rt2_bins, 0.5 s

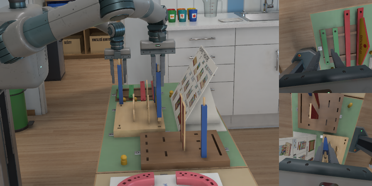R 581 -98 187, 0 0 -100, -100 1 0, 17. L 408 411 54, 0 0 -100, 100 0 0, 46. Base. Camera 501 -1658 660, 0 95 -31, 100 -2 -4

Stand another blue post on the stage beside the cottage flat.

0 128 128 121 128 128 128 255 128 128 128 128 128 128 163 128 128 128
